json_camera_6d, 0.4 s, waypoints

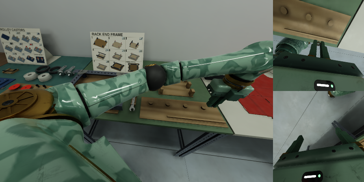R 486 328 13, 1 70 71, -74 -48 47, 110. L 334 57 401, 0 70 72, 99 9 -8, 12. Base. Head 42 46. Camera 445, 0 -70 -72
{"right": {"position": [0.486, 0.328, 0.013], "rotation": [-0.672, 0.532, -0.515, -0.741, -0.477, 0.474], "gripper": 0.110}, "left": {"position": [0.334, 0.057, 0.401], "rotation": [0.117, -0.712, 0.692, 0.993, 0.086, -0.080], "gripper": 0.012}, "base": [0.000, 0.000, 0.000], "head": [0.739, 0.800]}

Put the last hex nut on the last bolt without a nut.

{"right": {"position": [0.487, 0.328, 0.014], "rotation": [-0.672, 0.532, -0.515, -0.741, -0.477, 0.474], "gripper": 0.110}, "left": {"position": [0.334, 0.057, 0.402], "rotation": [0.117, -0.712, 0.692, 0.993, 0.087, -0.079], "gripper": 0.009}, "base": [-0.012, 0.008, 0.000], "head": [0.737, 0.799]}
